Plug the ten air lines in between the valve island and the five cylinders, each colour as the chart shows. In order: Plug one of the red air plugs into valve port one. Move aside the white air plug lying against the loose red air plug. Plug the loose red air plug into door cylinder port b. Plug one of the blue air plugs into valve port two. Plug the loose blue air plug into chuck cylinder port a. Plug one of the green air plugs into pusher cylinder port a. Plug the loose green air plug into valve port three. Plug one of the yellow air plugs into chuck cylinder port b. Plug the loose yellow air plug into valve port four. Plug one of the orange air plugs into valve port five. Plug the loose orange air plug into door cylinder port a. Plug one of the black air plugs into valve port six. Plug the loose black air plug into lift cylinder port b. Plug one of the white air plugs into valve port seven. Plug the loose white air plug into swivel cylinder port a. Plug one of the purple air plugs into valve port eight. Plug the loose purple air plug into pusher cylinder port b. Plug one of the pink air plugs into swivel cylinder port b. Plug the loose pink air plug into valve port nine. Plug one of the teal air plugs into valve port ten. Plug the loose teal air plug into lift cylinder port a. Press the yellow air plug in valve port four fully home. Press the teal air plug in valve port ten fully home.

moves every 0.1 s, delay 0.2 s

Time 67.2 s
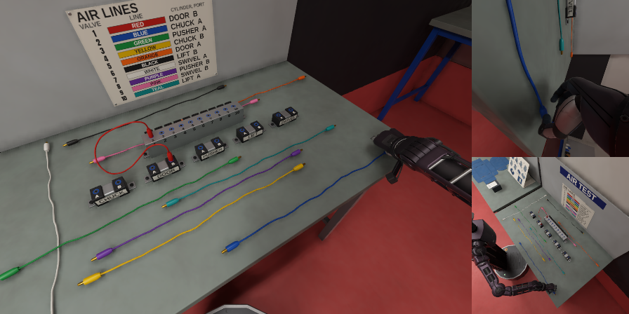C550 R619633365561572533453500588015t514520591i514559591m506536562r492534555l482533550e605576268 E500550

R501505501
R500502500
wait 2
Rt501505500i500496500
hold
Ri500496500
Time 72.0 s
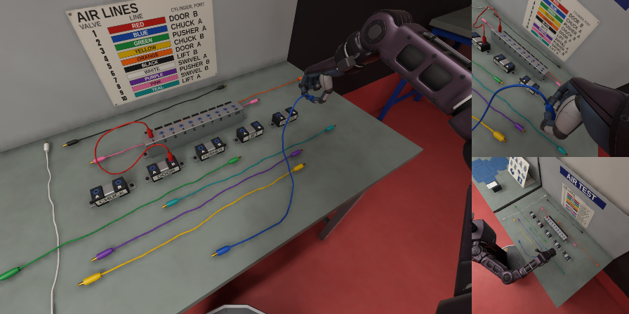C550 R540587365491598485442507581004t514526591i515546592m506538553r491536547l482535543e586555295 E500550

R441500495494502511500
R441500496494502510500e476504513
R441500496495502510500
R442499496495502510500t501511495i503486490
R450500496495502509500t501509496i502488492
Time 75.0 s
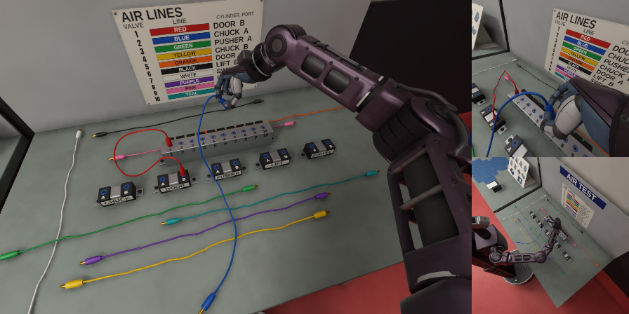C550 R491586361463588470445505584004t514526591i516546592m506538553r491536547l482535543e566560307 E500550

hold
hold
R485499498499500502500
R470500498497501504500
R454501497496501507500
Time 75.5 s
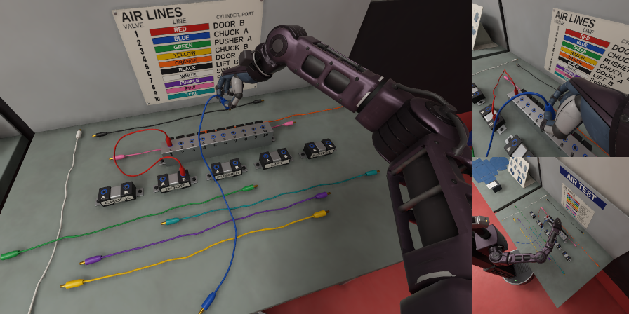C550 R491587361463588470445505584004t514526591i516546592m506538553r491536547l482535543e564560307 E500550

R445502496495501509500
R445509495494501511500
R450517496493500512500t501508497i502488492
R463528498494499513500t501510496i502487490
R475536501494499514500t501512495i503485489
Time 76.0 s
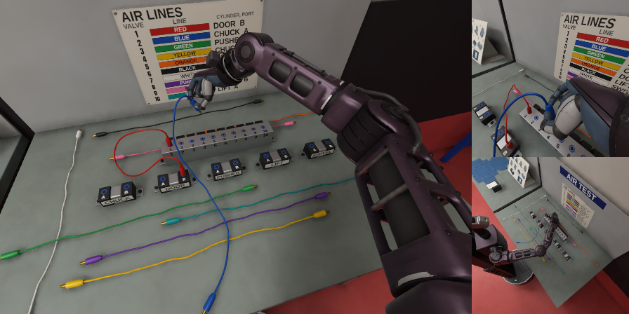C550 R470588360452580464446505584004t514526591i516546592m506538553r491536547l482535543e551564310 E500550

R486542501494499514500t502513494i504484488
R492542502494498513500t501509496i502488491
R495534501496498511500t501507497i502489492
R496523500497499507500
R498511499t501509496i502488491
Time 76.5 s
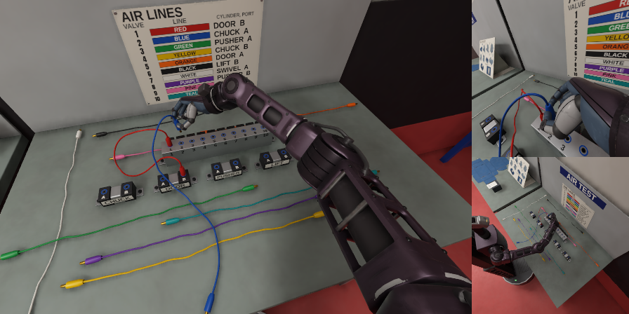C550 R458607360436561453442502582004t514525591i516546592m506538553r491536547l482535543e536581306 E500550

R499504499500500501500t501511495i501486490
Rt501506497i501490493
Rt501506498
hold
hold
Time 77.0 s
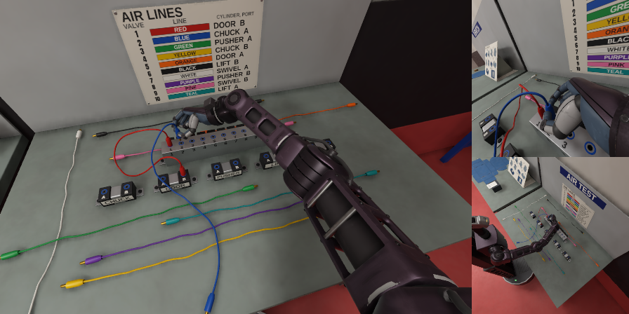C550 R457611360433557452442500581004t515525591i516546592m506538553r491536547l482535543e534583306 E500550

hold
hold
R500501499499500501500
R500503499499500502500
R500505498499500502500
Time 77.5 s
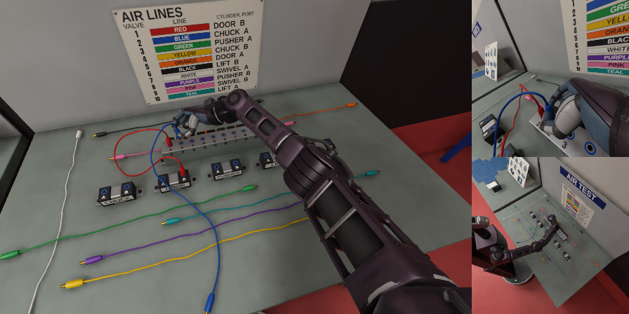C550 R457611360433557452442500581004t515525591i516546592m506538553r491536547l482535543e534583305 E500550

R500505499
R499506499
R499506499
R499506499
R500504499
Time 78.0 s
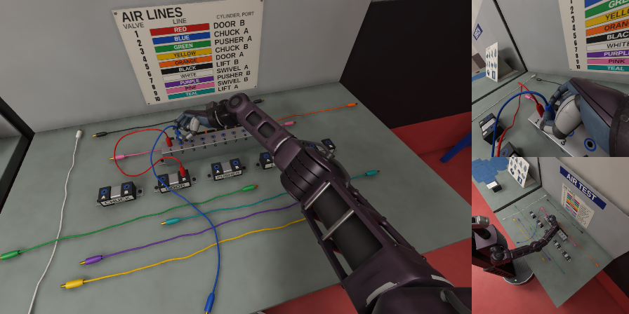C550 R457614360432555451442500581004t515525591i516546592m506538553r491536547l482535543e533585305 E500550

R500503499t500507497
Rt500509496i502489492
Rt500511495i502487491
Rt501512494i503486490
Rt501514493i503485489
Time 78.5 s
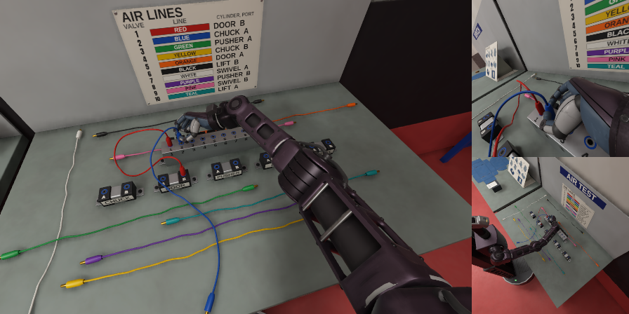C550 R457615360432555451442500581004t515525591i516546592m506538553r491536547l482535543e532585305 E500550

R500501498502500500500t502520489i505480483
R501502498506500501500t502521488i505479482
R503504498508500502500
R503508498507500502500e509508497
R502511499505500502500
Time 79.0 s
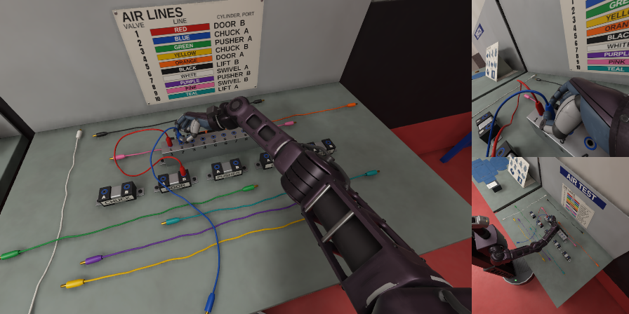C550 R458615360431557455442493581004t515526591i516546592m506538553r491536547l482535543e534587304 E500550

R502513500503500501500
R502514500502500501500
R502514500
Rt500521488i504479484
hold
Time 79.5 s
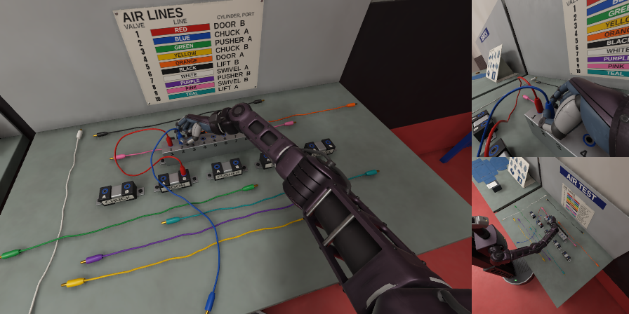C550 R458617361429557458442486580003t518527590i516547592m506538553r491536547l482535543e534589304 E500550

hold
R502508500
R502506500
R502504499498501498500
R501500499497501497500
R501497499496500496500
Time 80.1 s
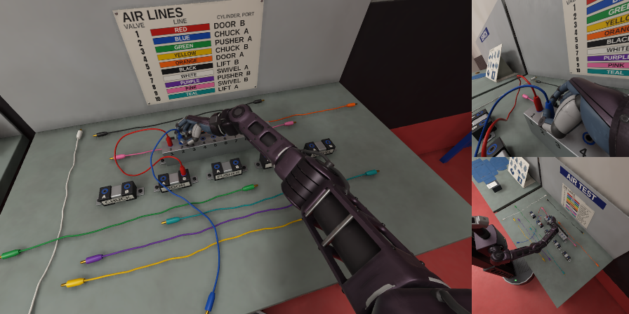C550 R458618361429557458442487580003t518527590i516547592m506538553r491536547l482535543e535589304 E500550

R500496499496500497500i505479482
hold
R501497499
hold
hold
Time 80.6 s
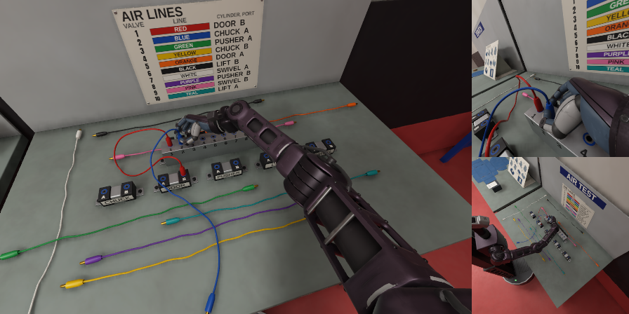C550 R458617360431558456442494581003t516527590i515547592m506538553r491536547l482535543e535587304 E500550

Rt501516491i504483488
Rt500506497i501493496
Rt500499500i500501500
Rt500497500i500503500
Rt500495500i499504499
Rt499489501i499512498m500499504r500498502l501498502
Rt499494500i499510498m500498506r500499502l500498505
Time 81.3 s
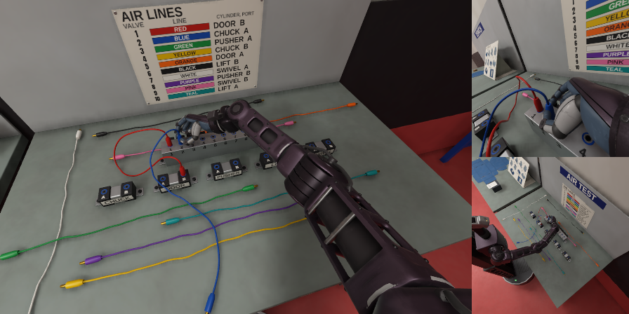C550 R458617360431558456442493581007t516525590i515550593m506538553r491536547l482535543e535587304 E500550

Rt499499499i500506499m500499506r500498505l500500504
R500499499t499503499m500500505l500500502
R504495502i500499501m500501504l500500501
R508488505r500500502l500500501
R512476506501501498500i500499500l500500501
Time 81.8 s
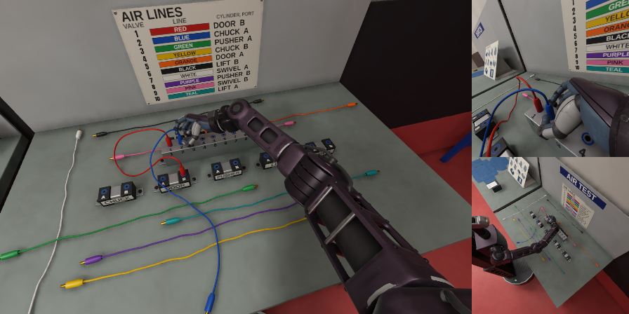C550 R458616360431558456442493581017t514519590i514560591m506536559r491534552l482534547e535587304 E500550

R514465504502502496500r500500502l501500501
R511451499503504492500l501500501
R506444493504505489500r500500502e532463510
R501447490505506489500l500500501e526459509
R500459491504505491500
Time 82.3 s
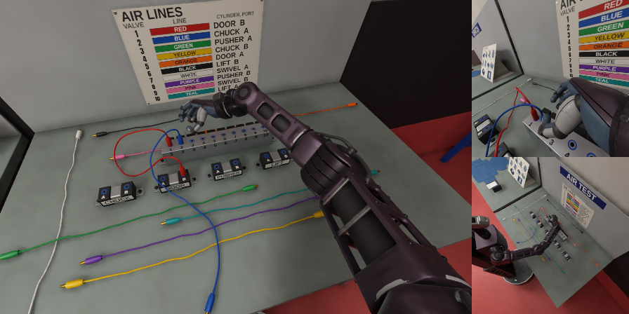C550 R464603363434563459444495583015t514520590i514559591m506537562r491534554l482533549e544581306 E500550

R500476495502503495500
hold
R499499499l501499500
hold
hold
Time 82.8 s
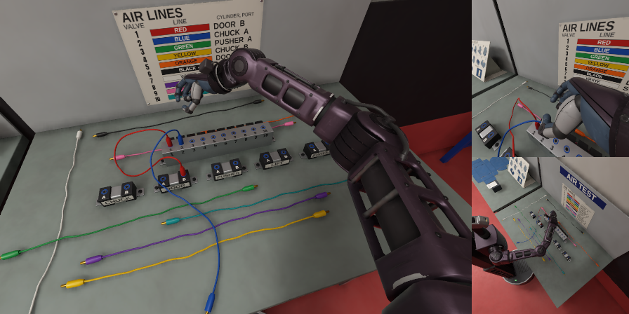C550 R465587360440573467449497586015t514520590i514558591m506537562r491534555l482533550e552568309 E500550

hold
R510501493501498499500
R523504486501497498500
R537506479502496498500
R544508475502496497500
R547509473502495497500
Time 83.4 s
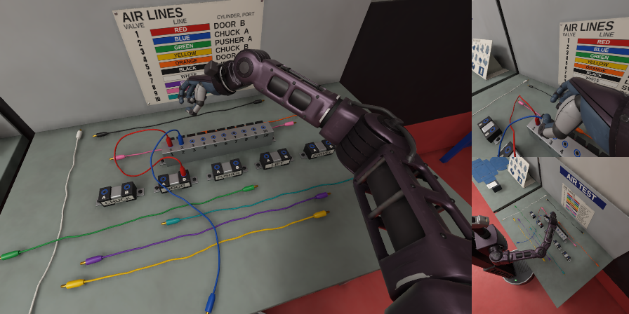C550 R471588357442574466447497585015t514520590i514558591m506537562r491534556l482533550e560569307 E500550

R548509472502494497500e546503479
R547509473502494497500
R548509473502494497500
R548509472502494497500
R548509472502494497500
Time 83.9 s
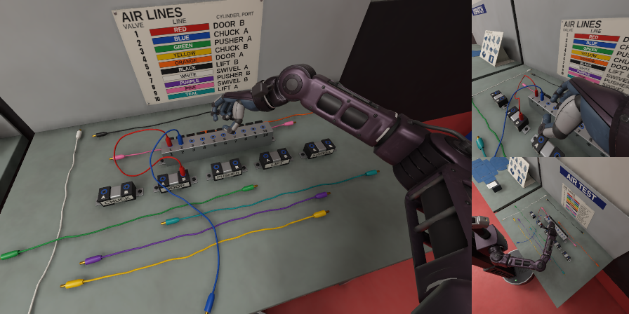C550 R494593344448578466440496580015t514520590i514558591m506537562r491534556l482533550e583571296 E500550

R548509472502494497500
R548509473502494497500
R548509473502494497500
R546509474502494497500
R540508477502495497500
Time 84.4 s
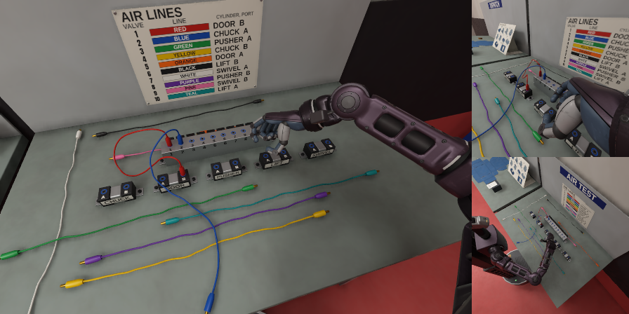C550 R518597331455582465433495574015t514520590i514558591m506537562r491534556l482533550e600572279 E500550

R532506482501496498500
R518503489
hold
hold
R499500500
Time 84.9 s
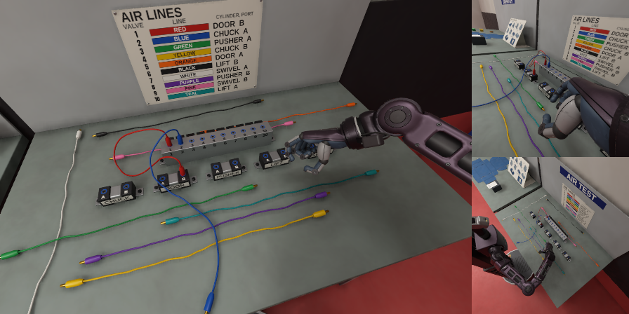C550 R534600323459584464429495570015t514520590i514558591m506537562r491534556l482533550e606570269 E500550

hold
B497503503
B489510514
B478520528
B467529541
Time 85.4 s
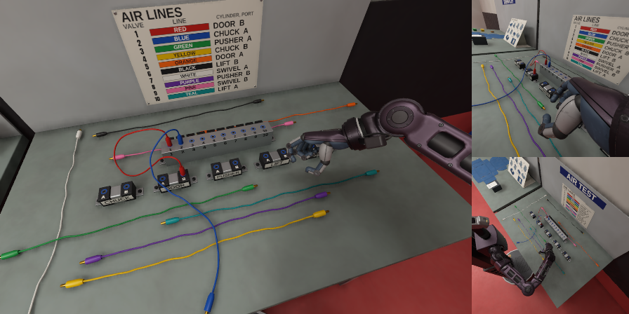C550 R534601322459584464429496570015t514520590i514558591m506537562r491534556l482533550e604570268 E500550

B460536550
B456538555
B456538555
B461534549
B469528539
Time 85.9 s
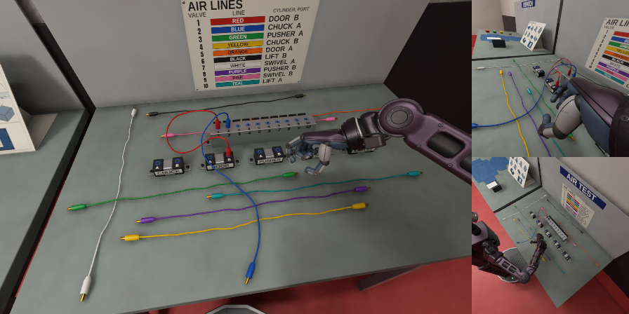C550 R534600322460584464429496570015t514520590i514558591m506537562r491534556l482533550e604570268 E500550

B480519526
B491508511
hold
hold
hold
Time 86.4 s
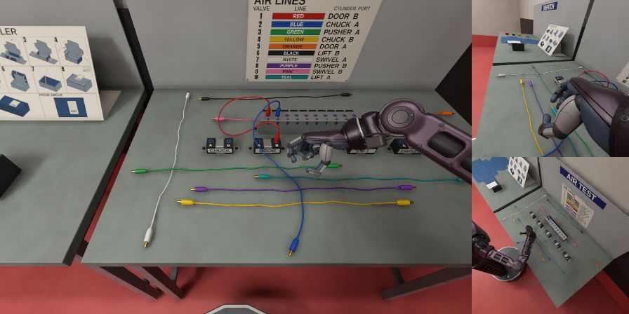C550 R535600323460584464429496570015t514520590i514558591m506537562r491534556l482533550e608571269 E500550

hold
hold
hold
hold
R500508492501497499500
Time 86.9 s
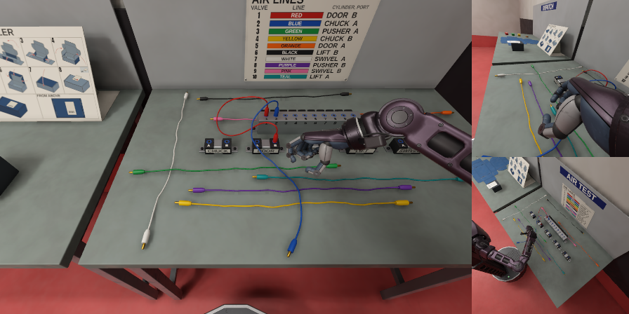C550 R534600323460584464429496570015t514520590i514558591m506537562r491534556l482533550e607571269 E500550

R500516482502494498500
R499525473502490497500
R498529469502488496500
R497532468502487496500
R497532468503488496500
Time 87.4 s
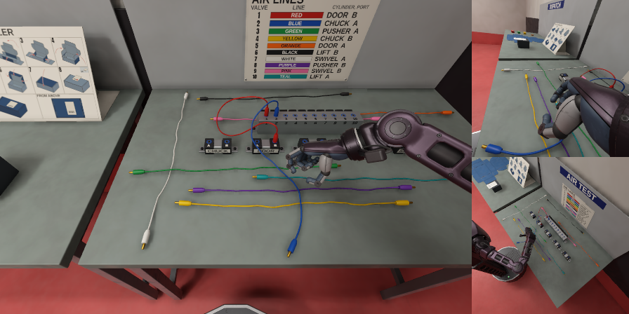C550 R534608315465586462422496563015t514520590i514558591m506537562r491534556l482533550e608572265 E500550

R497532468503488496500
R496530469502488497500
R497524475502490497500
R498516482501493498500
R499508491501496499500
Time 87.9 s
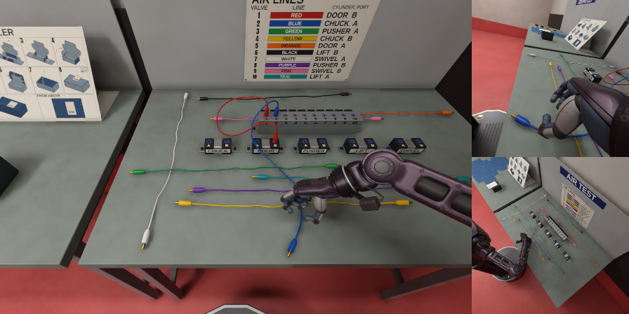C550 R534623300479589460411499545015t514520590i514558591m506537562r491534556l482533550e609575260 E500550

hold
hold
hold
hold
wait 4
R498500500
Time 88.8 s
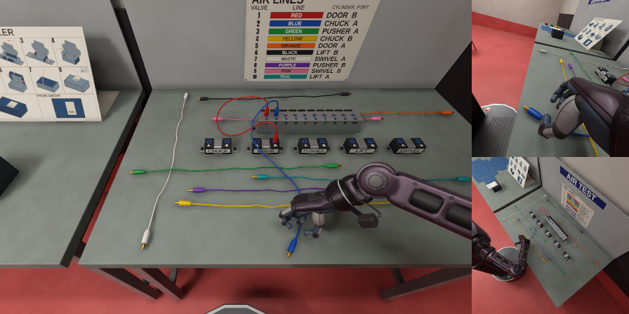C550 R534626297482590460409500541015t514520590i514558591m506537562r491534556l482533550e609576260 E500550

hold
hold
R499500500
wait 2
R498506497
R497512494
R495517491500501499500
R495519490
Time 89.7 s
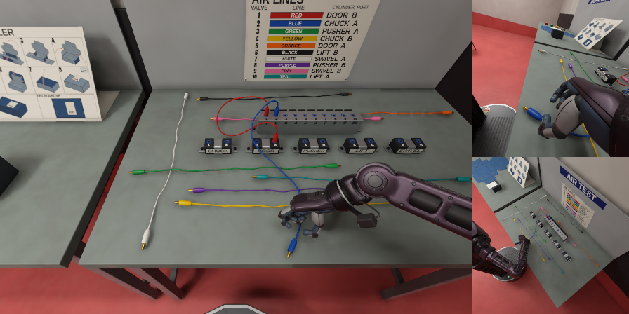C550 R533628296482590460409500541015t514520590i514558591m506537562r491534556l482533550e609577260 E500550

R495517492
R497514494
R498509497
R498506498
hold
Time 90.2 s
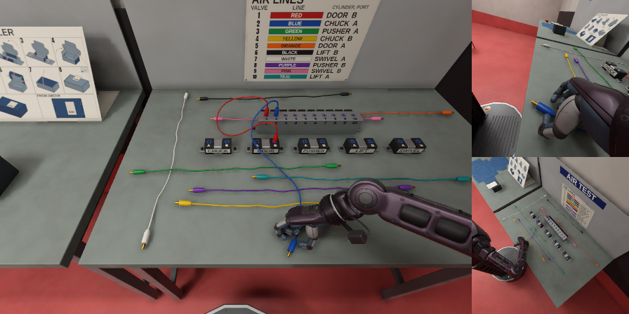C550 R532636292482590460409500542015t514520590i514558591m506537562r491534556l482533550e608580259 E500550

hold
Rt500500501
Rt500504501i500496501
hold
Rt500504500i500495500
Rt500503500i501495500
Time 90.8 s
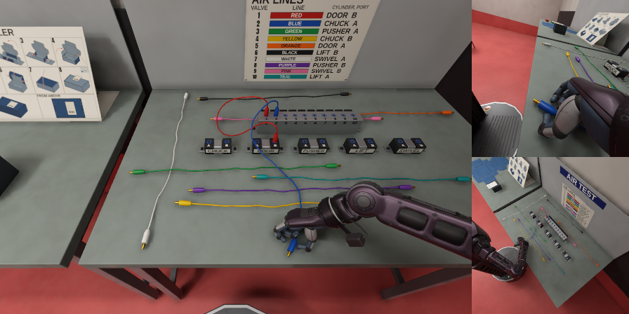C550 R531637292482590460409500542011t515522590i515555592m506537562r491534556l482533550e608580259 E500550

Ri501495500
Rt499498500i500495500
Rt499497500i500495500
Ri500497500
Rt500505499i501497498r500500499
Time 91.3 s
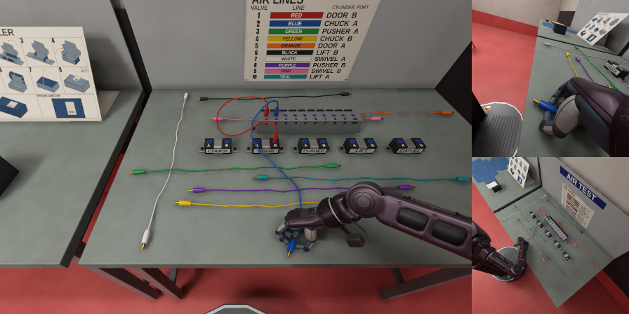C550 R531637292482590460409500542007t515523590i515548591m506537562r491534556l482533550e608580259 E500550

Rt501512496i502493495m500500497r500500497l500500498
Rt501515494i502489493
Rt501514494i502488493l501500498
Rt501509497i501491496m500500497r500500498l501501498
Rt500507498i500493497r500500498
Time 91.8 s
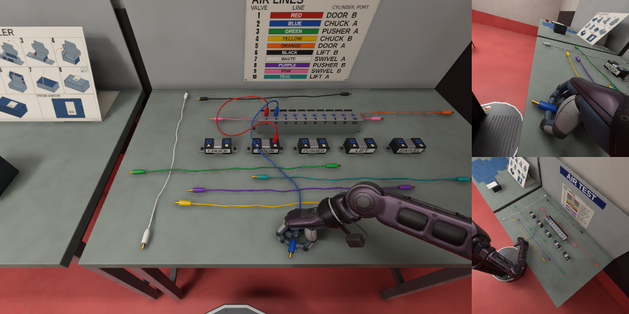C550 R532637292482590460409500542003t515527589i517547591m506537559r491534553l482533548e608580259 E500550

Rt501509497i500491495m500500497r500500498l500500498
Rt501510496i498490494m500500497r500500498l500500498
Rt501512495i500488493r500500498
Rt502513494i499487492m500500498r500501498l500501498
Rm500501498r500501498
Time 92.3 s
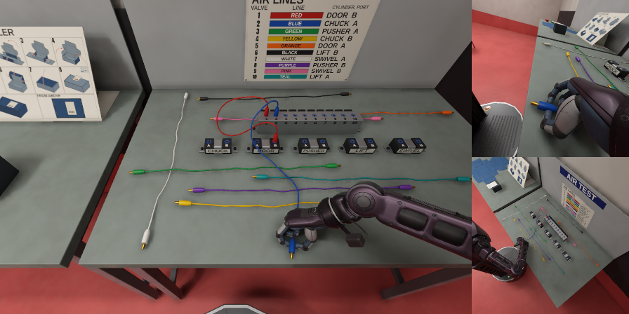C550 R531637292482590460409500542003t515527590i518547592m506537555r492533550l482533545e608580259 E500550

hold
R499500500r500501499l500501499
R499496500
R498488502501500500500
R493472509506500498500t501509496i502491495r500501499
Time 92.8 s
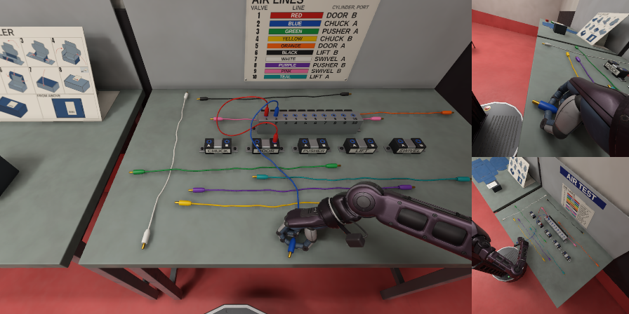C550 R531636292482590460409500542003t515527590i515547591m506538553r492535548l482535543e608580259 E500550

R487458515512500495500t500505498i501494497
R482450520516499493500e498485518
R480448523517499493500e494486524
R480449524518499493500t500506497i501493496
R480448524518499493500i501494496
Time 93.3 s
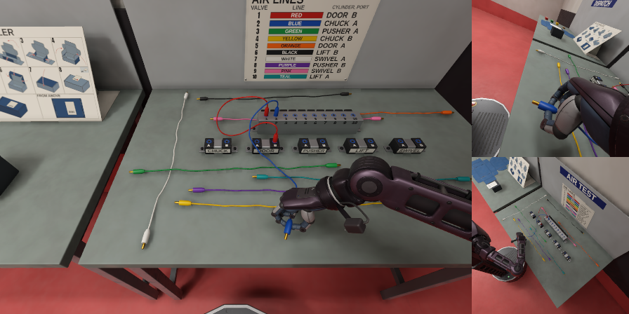C550 R526617300490597479409500541004t514526590i515547592m506538553r492536547l482535543e607574265 E500550

R482449524518499492500
R486451524518500492500t500505498
R497457525519502491500e491477520
R511466525518505491500e502472505
R529478525517507490500
